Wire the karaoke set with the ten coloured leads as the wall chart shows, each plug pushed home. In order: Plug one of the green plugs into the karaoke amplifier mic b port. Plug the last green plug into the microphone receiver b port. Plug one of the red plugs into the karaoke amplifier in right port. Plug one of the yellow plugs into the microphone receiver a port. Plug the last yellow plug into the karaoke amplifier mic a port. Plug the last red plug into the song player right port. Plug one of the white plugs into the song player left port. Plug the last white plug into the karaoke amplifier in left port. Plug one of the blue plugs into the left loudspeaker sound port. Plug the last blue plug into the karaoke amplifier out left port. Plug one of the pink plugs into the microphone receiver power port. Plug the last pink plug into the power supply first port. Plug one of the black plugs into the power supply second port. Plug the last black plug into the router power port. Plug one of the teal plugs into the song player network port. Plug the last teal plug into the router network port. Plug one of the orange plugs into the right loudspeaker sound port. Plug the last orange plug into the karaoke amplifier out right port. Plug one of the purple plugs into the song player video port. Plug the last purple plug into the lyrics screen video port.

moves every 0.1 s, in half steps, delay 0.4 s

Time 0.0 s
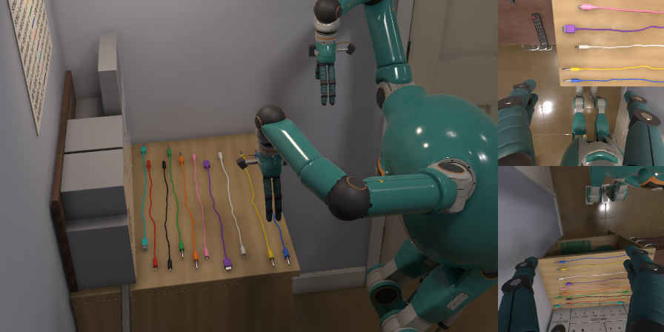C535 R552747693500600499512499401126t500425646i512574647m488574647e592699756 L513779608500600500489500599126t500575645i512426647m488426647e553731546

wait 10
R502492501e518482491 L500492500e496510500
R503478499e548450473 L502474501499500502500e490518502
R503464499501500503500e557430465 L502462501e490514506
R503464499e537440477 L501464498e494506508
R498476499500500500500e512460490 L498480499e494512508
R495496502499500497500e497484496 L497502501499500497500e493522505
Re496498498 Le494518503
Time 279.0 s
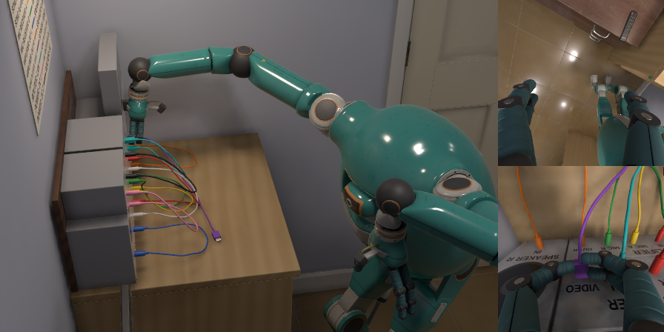C535 R412792695484599494519497402010t500484630i512508630m488515631e493737715 L569761510500600500446500584126t500575645i512426647m488426647e636725489

R495492497t500494501i500513502m500505501
R503474499t500495501i500514503m500504500
R524466493499494502500t500498500i500512503m500502500
R555472482500484500500t500501500i500502501m500499500
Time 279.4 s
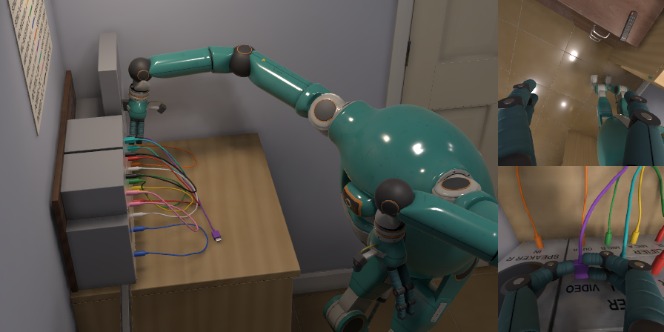C535 R412792695484598494519497402013t500483629i512510628m488517630e494737716 L568761510500600500446500584126t500575645i512426647m488426647e636725489

R583480471500472500500t500497500i500502500m500503500
R599488462501462498500i500500499
R608496458501456498500e569440528
R609502456499452497500
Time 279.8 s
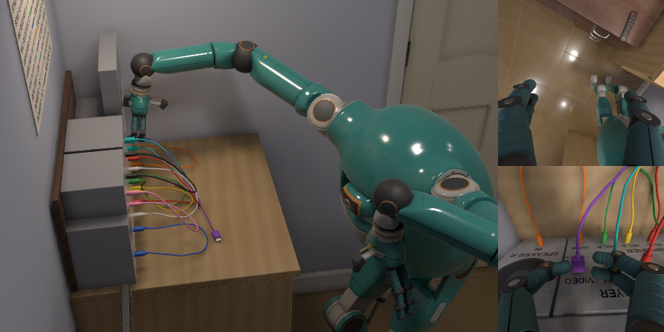C535 R415787694483598493522497403027t500478629i512524631m488521630e496734717 L568761510500600500446500584126t500575645i512426647m488426647e636725489

R608506458499448497500
R610510454499446497500
R608514451499446497500
R603518446499444497500
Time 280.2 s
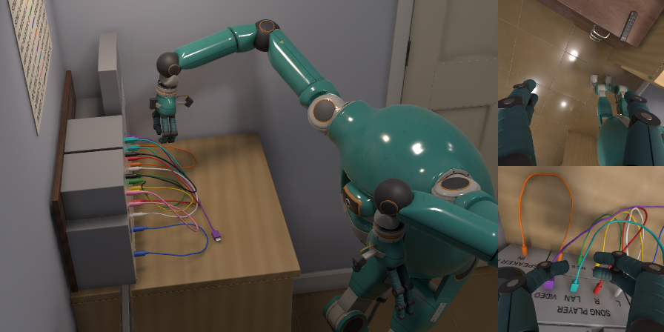C535 R438786686486598489549498413031t500476630i512524630m488524631e510721724 L568761510500600500446500584126t500575645i512426647m488426647e636725489

R599524441499444497500
R593530436499444497500
R582536426501444498500
R572542416501446498500
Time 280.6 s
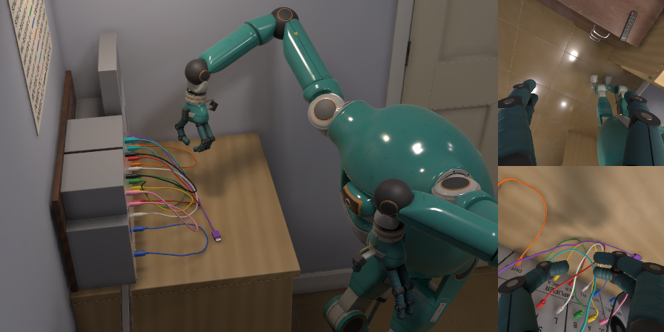C535 R461788676492599485579497439032t500475630i512524630m488524631e523713728 L568761510500600500446500584126t500575645i512426647m488426647e636725489

R552548405499446497500
R527552397499448497500
R504552394499452497500
R483550396501456498500
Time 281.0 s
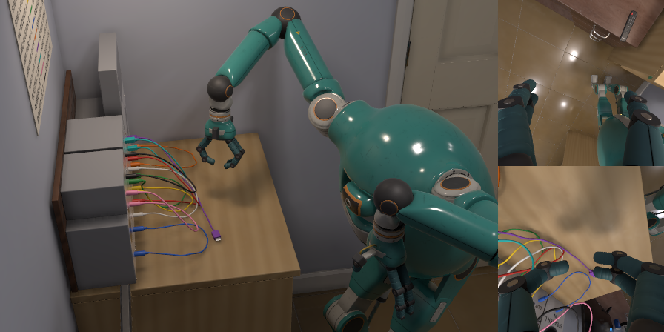C535 R481795662500599484597496476032t500475630i512524630m488524631e525712728 L568761510500600500446500584126t500575645i512426647m488426647e636725489

R471544405500460500500e401594425
R465536420500468500500e427570428
R470526441500478500500e453552443
R477522458500486500500
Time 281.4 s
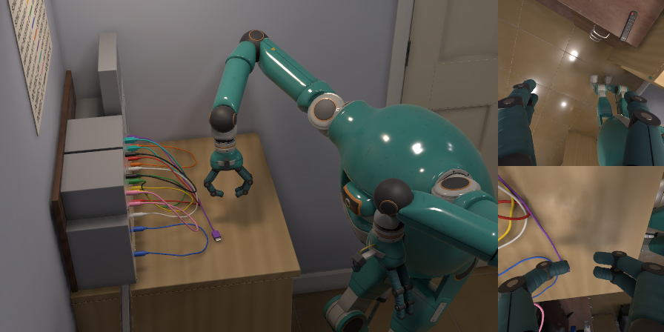C535 R486806641507599485599495514032t500475630i512524630m488524631e503727721 L568761510500600500446500584126t500575645i512426647m488426647e636725489

R485512476499492502500
R496508491
hold
hold
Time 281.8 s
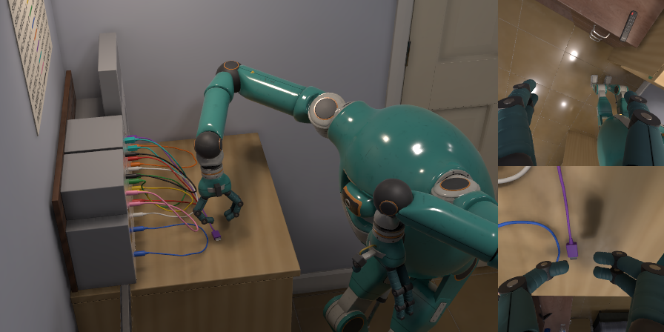C535 R479813625511599488593494536032t500475630i512524630m488524631e486745706 L568761510500600500446500584126t500575645i512426647m488426647e636725489

hold
R511502513503502504500
R523506521508502506500
R525516520511500508500
R518528514511500508500
